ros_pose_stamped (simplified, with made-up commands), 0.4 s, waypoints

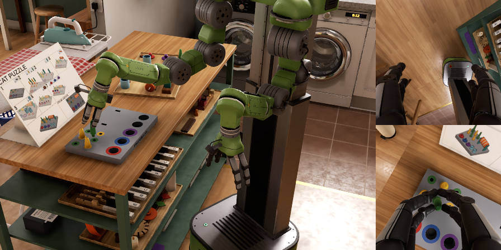R 635 -255 114, 31 -21 -93, -48 -88 3, 0, tips 18 -7 146, 18 6 146, -18 13 146, -18 -15 146. L 424 310 127, 0 0 -100, 0 -100 0, 126, tips 18 74 147, 18 -74 147, -18 -74 147, -18 74 147. Base. Camera 1209 1157 1016, -51 -68 -53, -81 59 1
right_pose: {position: {x: 0.6353, y: -0.2546, z: 0.1143}, orientation: {x: 0.952, y: -0.240, z: 0.181, w: 0.064}}
right_gripper: {position: 0.0000}
right_thumb: {thumb_x: 0.0184, thumb_y: -0.0072, thumb_z: 0.1457}
right_index: {index_x: 0.0184, index_y: 0.0057, index_z: 0.1463}
right_middle: {middle_x: -0.0184, middle_y: 0.0129, middle_z: 0.1462}
right_ring: {ring_x: -0.0184, ring_y: -0.0151, ring_z: 0.1463}
left_pose: {position: {x: 0.4242, y: 0.3101, z: 0.1268}, orientation: {x: -1.000, y: 0.000, z: 0.001, w: 0.001}}
left_gripper: {position: 0.1261}
left_thumb: {thumb_x: 0.0184, thumb_y: 0.0740, thumb_z: 0.1466}
left_index: {index_x: 0.0184, index_y: -0.0741, index_z: 0.1465}
left_middle: {middle_x: -0.0184, middle_y: -0.0741, middle_z: 0.1465}
left_ring: {ring_x: -0.0184, ring_y: 0.0741, ring_z: 0.1465}
base: {forward: 0.0000, left: 0.0000, turn_left: 0.000}

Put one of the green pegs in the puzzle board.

right_pose: {position: {x: 0.6367, y: -0.2521, z: 0.1115}, orientation: {x: 0.954, y: -0.235, z: 0.177, w: 0.062}}
right_thumb: {thumb_x: 0.0184, thumb_y: -0.0042, thumb_z: 0.1446}
right_index: {index_x: 0.0184, index_y: 0.0026, index_z: 0.1444}
right_middle: {middle_x: -0.0184, middle_y: 0.0093, middle_z: 0.1450}
right_ring: {ring_x: -0.0184, ring_y: -0.0111, ring_z: 0.1446}
left_pose: {position: {x: 0.4239, y: 0.3099, z: 0.1269}, orientation: {x: -1.000, y: 0.000, z: 0.001, w: 0.000}}
base: {forward: -0.0001, left: 0.0000, turn_left: 0.000}
